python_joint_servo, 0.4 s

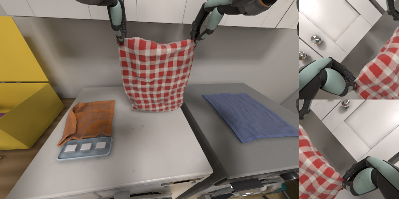R joints 103 68 -24 110 106 -119 86, 555 -192 431, 42 8 -90, 89 15 43, 0, tips 13 37 102, 18 48 104, 3 47 103. L joints 153 57 -90 101 103 -84 98, 555 17 432, 42 -8 -91, -89 15 -42, 0, tips 13 -35 103, 18 -46 105, 3 -46 104. Torso joints 122. Base. Head -8 22. Camera 245 -14 473, 76 -13 -63, -13 -99 4
right.servo_j([1.796, 1.189, -0.421, 1.913, 1.849, -2.073, 1.495])
right.gripper.move(0.000)
right.move_thumb(0.013, 0.037, 0.102)
right.move_index(0.018, 0.048, 0.104)
right.move_middle(0.003, 0.047, 0.103)
left.servo_j([2.670, 1.001, -1.565, 1.770, 1.796, -1.466, 1.713])
left.gripper.move(0.000)
left.move_thumb(0.013, -0.035, 0.103)
left.move_index(0.018, -0.046, 0.105)
left.move_middle(0.003, -0.046, 0.104)
torso.move(0.122)
base.move(0.000, 0.000, 0.000)
head.move(-0.139, 0.385)

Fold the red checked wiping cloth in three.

right.move_thumb(0.014, 0.046, 0.098)
right.move_index(0.018, 0.041, 0.101)
right.move_middle(0.004, 0.046, 0.104)
left.move_thumb(0.014, -0.047, 0.098)
left.move_index(0.017, -0.038, 0.101)
left.move_middle(0.004, -0.043, 0.103)
